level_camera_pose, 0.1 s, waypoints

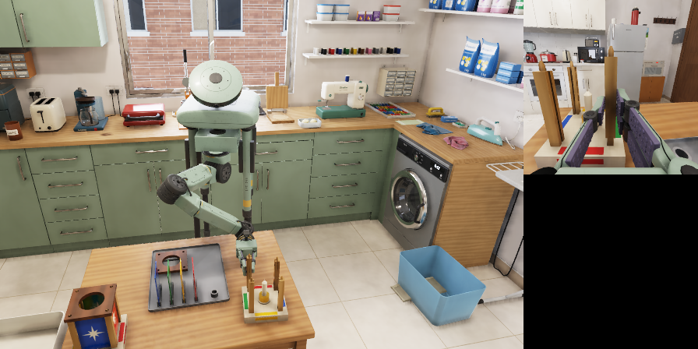R -31 931 1116, 11 0 -99, -99 0 -11, 17. Base. Camera 1803, 1 43 90, 100 -2 0
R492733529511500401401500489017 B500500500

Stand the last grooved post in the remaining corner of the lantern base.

R492734529510500401401500490000
